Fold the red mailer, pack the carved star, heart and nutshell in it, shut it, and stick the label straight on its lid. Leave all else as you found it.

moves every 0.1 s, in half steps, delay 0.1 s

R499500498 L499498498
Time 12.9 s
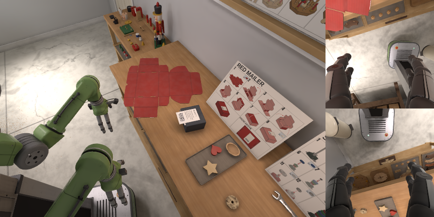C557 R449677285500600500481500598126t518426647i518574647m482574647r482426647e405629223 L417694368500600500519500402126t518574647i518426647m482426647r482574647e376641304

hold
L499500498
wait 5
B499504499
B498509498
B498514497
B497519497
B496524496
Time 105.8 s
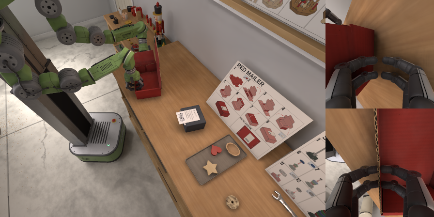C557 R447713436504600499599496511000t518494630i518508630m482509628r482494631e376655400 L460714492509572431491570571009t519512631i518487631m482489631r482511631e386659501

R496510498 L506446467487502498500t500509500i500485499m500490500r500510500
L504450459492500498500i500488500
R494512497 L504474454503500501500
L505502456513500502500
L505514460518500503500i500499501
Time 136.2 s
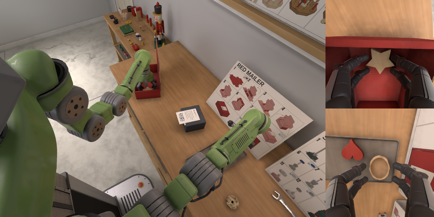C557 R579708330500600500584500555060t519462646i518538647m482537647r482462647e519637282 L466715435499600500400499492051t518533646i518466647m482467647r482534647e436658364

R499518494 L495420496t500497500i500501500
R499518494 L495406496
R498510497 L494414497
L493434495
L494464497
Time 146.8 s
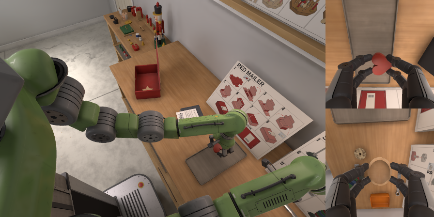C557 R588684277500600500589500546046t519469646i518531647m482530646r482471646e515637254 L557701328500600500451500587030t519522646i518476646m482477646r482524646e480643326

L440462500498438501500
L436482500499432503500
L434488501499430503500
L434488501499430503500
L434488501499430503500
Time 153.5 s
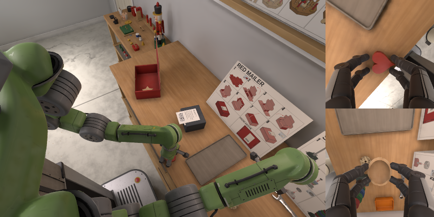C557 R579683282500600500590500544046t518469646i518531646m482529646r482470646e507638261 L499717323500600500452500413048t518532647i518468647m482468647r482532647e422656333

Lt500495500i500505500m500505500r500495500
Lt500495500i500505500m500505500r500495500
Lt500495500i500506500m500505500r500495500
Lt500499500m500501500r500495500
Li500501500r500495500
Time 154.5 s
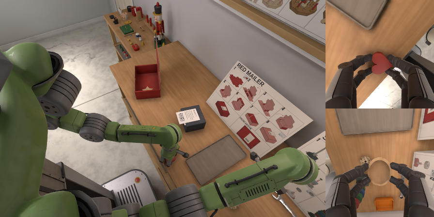C557 R579683282500600500590500544046t518469646i518531646m482529646r482470646e507638261 L499717323500600500452500413032t518524647i518476646m482475646r482522646e422656333

L498460501i500514496e504500500
Re503498501 L502438503500504500500e511498499
L509426511500516500500t500488496i500515495m500516495r500486495
L519428526500534500500t500487496i500518494m500518494r500484494
L528436537501550502500t500486495i500520493m500520493r500482493
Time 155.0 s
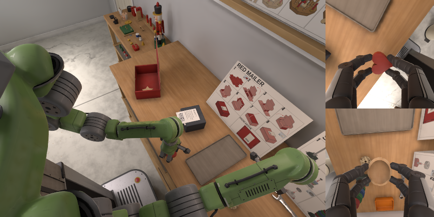C557 R579683282500600500590500544046t518469646i518531646m482529646r482470646e507638261 L500703324501600500444500417031t519524646i518477646m482476646r482521646e423655333

L533440541501556502500r500482494
L530446540500554500500
L524454535500546500500
L517466525500534500500
L507480512502518499500
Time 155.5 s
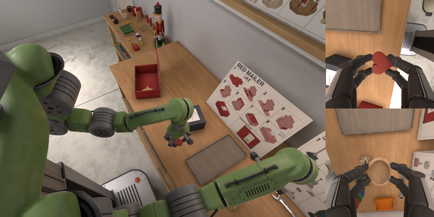C557 R580684282500600500590500544046t518469646i518531646m482529646r482470646e507638261 L508689334500600499412499452031t519523646i518477646m482476646r482521646e433648334

L500494504t499489497i501516495m501516495r501487496
Lt499490498i501514496m501513497r501489497
Lt499490497m501514496
Li501514496m501513496
Li501514496m501514496r501488496
L499498498
hold
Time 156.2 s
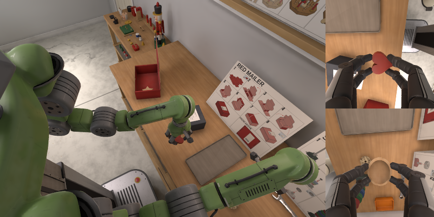C557 R579684282500600500590500544046t518469646i518531646m482529646r482470646e507638261 L509688336500600500410500456031t519524646i518477646m482476646r482521646e435647335

L499500498
hold
hold
hold
B500502500
Li501514496m501514496r501488497 B499506498
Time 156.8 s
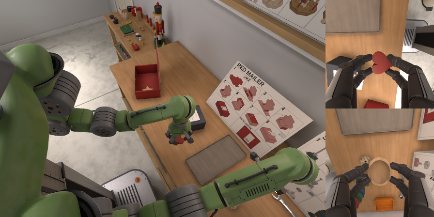C557 R579683282500600500590500544046t518469646i518531646m482529646r482470646e507638261 L509688335500600500410500456031t519524646i518477646m482476646r482521646e435647335

Li501514496m501514496r501488497 B497513495
Li501514495m501514496r501488496 B495520493
Li501514496m501514496r501488496 B493527492
Li502514496m502514496r502488496 B492532490
Li502514496m502514496r502488496 B491538487
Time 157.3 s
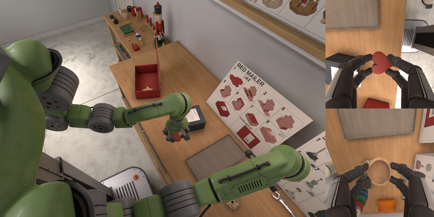C557 R574684285500600500591500542046t518469646i518531646m482529646r482470646e501638266 L505688340500600501409500458031t519524646i518477646m482476646r482521646e430647341

Li502514496m502514496r502488496 B490543485
Li502514496m502514496r502488496 B489548484
Li502514496m502514496r502488496 B488552483
Li502514495m502514496r502488496 B487556481
Li502514495m502514496r502488496 B486560480
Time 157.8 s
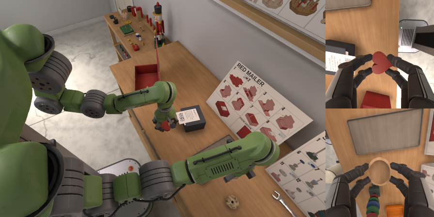C557 R559684296500600500593500537046t518469646i518531646m482529646r482470646e484638281 L493688354500600500407500463031t519524646i518477646m482476646r482521646e418647360

Li502514496m502514496r502488496 B485563479
Li502514496m502514496r502488496 B484566478
Li502514496m502514496r502488496 B484568477
Li502514496m502514496r502488496 B484569477
Li502514496m502514496r502488496 B485570477
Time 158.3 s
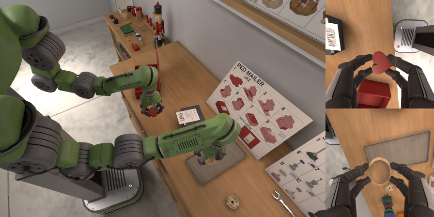C557 R537683313500600500596500529046t518469646i518531646m482529646r482470646e462638303 L476688376500600500404500471031t519524646i518477646m482476646r482521646e403647387

Li502514496m502514496r502488496 B484570477
Li502514496m502514496r502488496 B484570477
Lt498490497i502514496m502514496r502488496 B484569477
Li502514496m502514496r502488496 B485567478
Li502514496m502514496r502488496 B485565478
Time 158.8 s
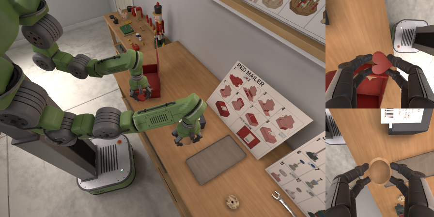C557 R515683333500600500598500521046t518469646i518531646m482529646r482470646e440638330 L460688402500600500402500479031t519524646i518477646m482476646r482521646e388647419

Li502514496m502514496r502488496 B486562479
Li503514496m503514496r503488496 B486558480
Li503514496m503514496r503488496 B487555482
Li503514496m503514496r503488496 B488551483
Li503514496m503514496r503488496 B490546485
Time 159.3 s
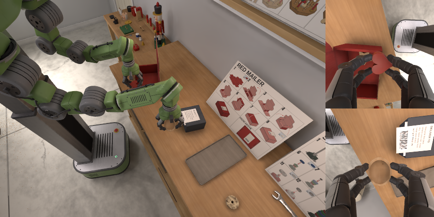C557 R498683353500600500599500513046t518469646i518531646m482529646r482470646e423638355 L448688425500600500401500487031t518524647i518477646m482476646r482521646e378647448

Rt500511497i500485497 Li503514496m503514496r503488496 B491541487
Li503514496m503514496r503488496 B491535488
Li503514496m503514496r503488496 B492529490
L498498497500500500500i503514496m503514496r503488496 B494524492
Li503514496m503514496r503488496 B496518494
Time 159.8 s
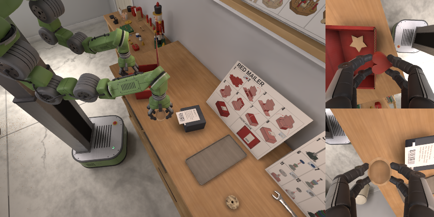C557 R489683365500600500600500508046t518469646i518531646m482530646r482471646e413638372 L442688440500600500400500491031t518524647i518477646m482476646r482521646e373647466

Li503514496m503514496r503488496 B498511496
Li503514496m503514496r503488496
Li503514496m503514496r503488496
Li503514496m503514496r503488496
L496498498i503514496m503514496r503488496
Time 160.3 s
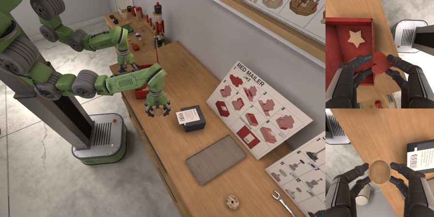C557 R486683369500600500600500507046t518469646i518531646m482530646r482471646e410638376 L441688444500600500400500493031t518524647i518477646m482476646r482521646e372647471

Li503514496m503514496r503488496
Li503514496m503514496r503488496
Li503514496m503514496r503488496
Li503514496m503514496r503488496
Li503514496m503514496r503488496
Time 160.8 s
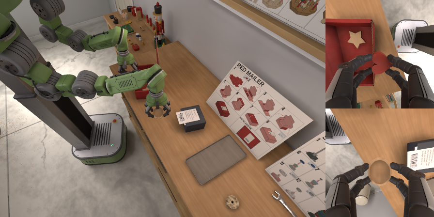C557 R486683368500600500600500507046t518469646i518531646m482530646r482471646e410638376 L440688444500600500400500493031t518524647i518477646m482476646r482521646e372647471

Li503514496m503514496r503488496
L499498503i503514496m503514496r503488496
L515500519i503514496m503514496r503488496
L534502540i503514496m503514496r503488496
L551504556i503514496m503514496r503488496
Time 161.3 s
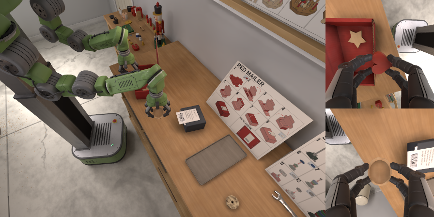C557 R486683368500600500600500507046t518469646i518531646m482530646r482471646e410638376 L442688445500600500400500493031t518524647i518477646m482476646r482521646e373647471

L560506565500498500500t499489496i503515495m503515495r503487495
L565510569t499487496i503517494m503517494r503485495
L564514567t499486495i503519493m503519493r503483494
L551534554t499485495i503520493m503520493r503483494
L535556538i503520493m503520493r503483494
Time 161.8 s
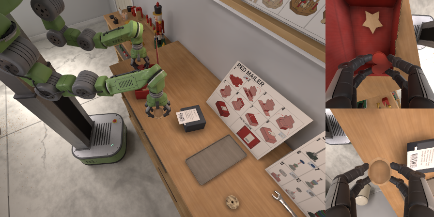C557 R486684368500600500600500507046t518469646i518531646m482530646r482471646e410638376 L459691462499600500400499492031t518524646i518477646m482476646r482521646e385648474

L518574520i503520493m503520493r503483494
L507578508i503519493m503520493r503483494
L500570500i503519493m503520493r503483494
L499556498i503519493m503520493r503483494
L499542498i503519493m503520493r503483494
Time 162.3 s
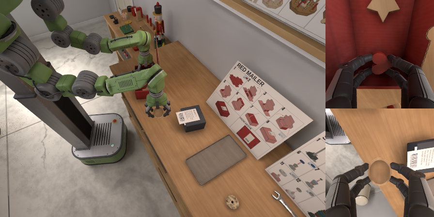C557 R486683368500600500600500507046t518469646i518531646m482530646r482471646e410638376 L464709467499600500400499492031t518524646i518477646m482476646r482521646e389656476

L498530501i503519493m503520493r503483494
L498516501t499487496i503516495m503517495r503486495
Lt499490497i503513496m503514496r503489496
Li503513496m503514496r503489496
Li503513496m503514496r503488496
Lt499491497i502511497m502511497r502490497
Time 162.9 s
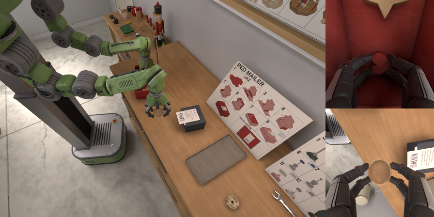C557 R486683368500600500600500507046t518469646i518531646m482530646r482471646e410638376 L465717467500600500400500492031t518524646i518477646m482476646r482521646e388660476

Lt500497499i501504499m501504499r501496499
Lt500501500i500499500m500499500r500501500
Lt500501500i500499500m500499500r500501500
Lt500502500i500499500m500498500r500502500
Lt500502500i500498500m500498500r500502500
Lt500505500i500495500m500495500r500506500
Li500495500r500508500
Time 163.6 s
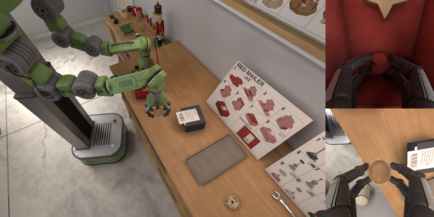C557 R486683368500600500600500507046t518469646i518531646m482530646r482471646e410638376 L465716467500600500400500492037t519527647i518474646m482473647r482524646e388660476

Lm500497500r500506500
Lr500503500
hold
L498498501
L498496501
L498486501
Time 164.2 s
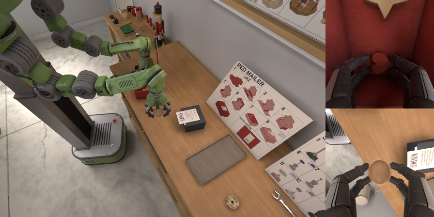C557 R486683368500600500600500507046t518469646i518531646m482530646r482471646e410638376 L465716467500600500400500492046t519531647i518469647m482469647r482531646e388660476

R495498503 L497476499
R482498524 L496458500
R465498548 L492442502
R451498567 L489422509496500498500
R442498579500498500500 L482408522493500495500
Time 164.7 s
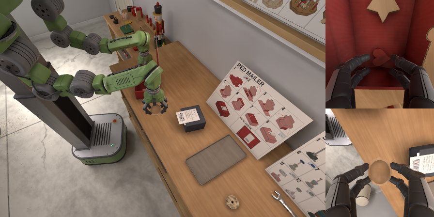C557 R482684373500600500600500507046t518469646i518531646m482530646r482471646e406639378 L464708467500600500400500492046t519531647i518469646m482469647r482531646e388656476

R440498585 L475422558480502489500
R442498588e459508528 L473450598464502481500
R449500591e467514528 L488470620456496479500e476506534
R454502593 L512478622452490481500e501502566
R464506594502498503500 L540482615449486483500e534492575
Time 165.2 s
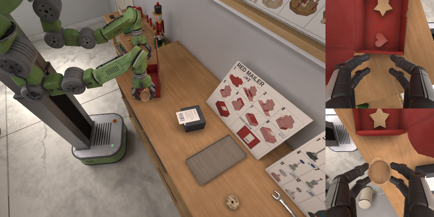C557 R466683399501600499600499508046t518469646i518531646m482530646r482471646e393642386 L460690488516595472401513489046t519531647i518469646m482469647r482531646e379653485

R472506596e496494516 L561486603449484488500e556482583
R478506595501500502500 L579484586450484489500
R483506595 L589482567449486492500
R485508591 L589482539447488491500
R489506587 L585486512444488490500
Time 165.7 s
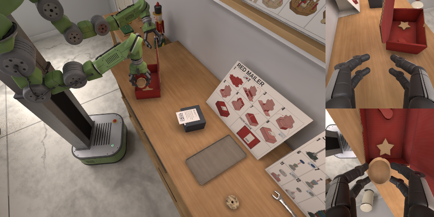C557 R460685425500600499600500508046t518469646i518531646m482530646r482471646e390641395 L481685511529569433405511470046t519531647i518469646m482469647r482531646e395646508

R496512583 L570494485443488489500
R507518581 L549504461442488487500
R513522575 L526516448446490487500
R516520565 L509520451456490488500
R513514543 L500514463472492491500
